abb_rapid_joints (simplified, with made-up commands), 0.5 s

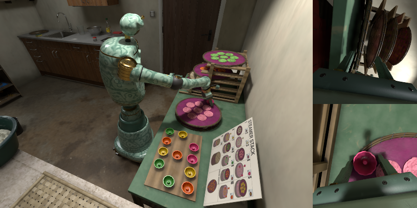R joints 78 8 -91 40 -136 66 -153, 686 -129 63, 39 -3 -92, -6 -100 1, 70. L joints 0 5 11 87 123 -35 -11, 527 277 61, 96 -29 1, -1 0 100, 59. Torso joints 326. Base. Camera 193 -1078 837, 4 78 -62, 100 -8 -4
T_ROB_R: MoveAbsJ [78.1,7.6,-90.6,40.5,-135.7,66.0,-152.8], v10, fine, tool0;
T_ROB_R: g_MoveTo 70.1;
T_ROB_L: MoveAbsJ [-0.1,5.3,11.3,87.0,123.2,-34.7,-11.2], v10, fine, tool0;
T_ROB_L: g_MoveTo 58.8;
Set_torso [325.9];
Set_base [0.0,0.0,0.0];

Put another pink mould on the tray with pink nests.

T_ROB_R: MoveAbsJ [81.9,16.5,-90.8,51.7,-133.4,73.0,-151.0], v100, fine, tool0;
